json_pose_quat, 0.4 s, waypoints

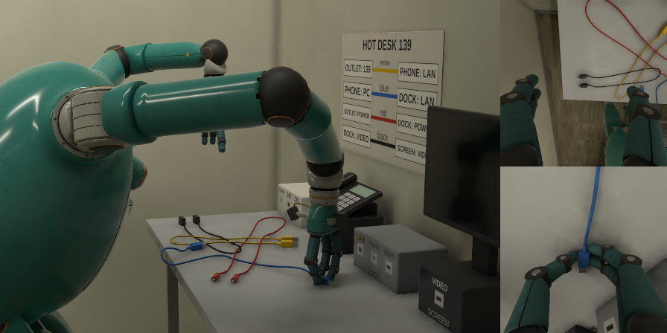R 503 -216 17, -2 -1 -100, 78 63 -2, 13, tips 0 -16 146, 12 14 146, -12 14 146. L 420 335 216, 1 0 -100, 0 -100 0, 126, tips 0 75 145, 12 -74 147, -12 -74 147. Base. Camera -29 -1516 471, 28 95 -17, 96 -28 0
{"right": {"position": [0.503, -0.216, 0.017], "rotation": [0.006, -0.430, -0.903, 0.008], "gripper": 0.013, "thumb": [0.000, -0.016, 0.146], "index": [0.012, 0.014, 0.146], "middle": [-0.012, 0.014, 0.146]}, "left": {"position": [0.420, 0.335, 0.216], "rotation": [0.002, -1.000, 0.000, -0.003], "gripper": 0.126, "thumb": [0.000, 0.075, 0.145], "index": [0.012, -0.074, 0.147], "middle": [-0.012, -0.074, 0.147]}, "base": [0.000, 0.000, 0.000]}

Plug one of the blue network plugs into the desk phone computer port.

{"right": {"position": [0.503, -0.216, 0.014], "rotation": [0.008, -0.430, -0.903, 0.010], "gripper": 0.010, "thumb": [0.000, -0.014, 0.146], "index": [0.012, 0.011, 0.147]}, "left": {"rotation": [0.000, -1.000, 0.000, 0.000]}}
